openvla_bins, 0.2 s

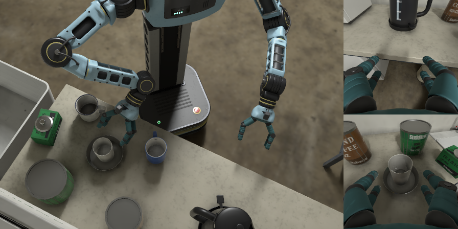R -211 66 1309, -53 81 26, -79 -58 21, 91, tips 18 -54 131, 19 54 131, -19 54 131, -19 -53 131. L 308 97 1353, -29 94 19, -95 -31 9, 88, tips 19 52 131, 19 -52 131, -19 -52 131, -19 52 131. Camera 1354, 4 -38 -92

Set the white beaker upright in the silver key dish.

132 121 124 128 128 128 209 128 128 128 128 128 128 128 128 128 128 128 128 128 128 128 128 128 128 201 128 128 128 128 128 128 128 128 128 128 128 128
